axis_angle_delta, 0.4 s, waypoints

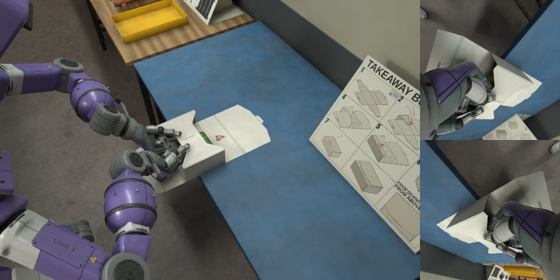R 532 -45 62, 91 42 -4, -9 10 -99, 0, tips 17 38 124, 19 54 125, 6 45 63, -10 43 56. L 531 15 61, 94 -33 -10, 9 -3 100, 0, tips 15 -37 124, 17 -54 125, 6 -45 63, -10 -43 57. Base. Camera 353 -712 867, 24 62 -75, 90 -44 -7

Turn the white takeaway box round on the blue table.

right gripper: 0.4; thumb: -0.2 -0.5 0.0; index: -0.2 0.6 0.0; middle: 0.0 -0.2 0.8; ring: 0.0 -0.3 0.7
left position: 0.0 0.0 0.0; gripper: 0.3; thumb: 0.0 0.4 0.0; index: -0.1 -0.6 0.0; middle: 0.0 0.1 0.4; ring: 0.0 0.1 0.6
base: 0.0 0.0 0.0
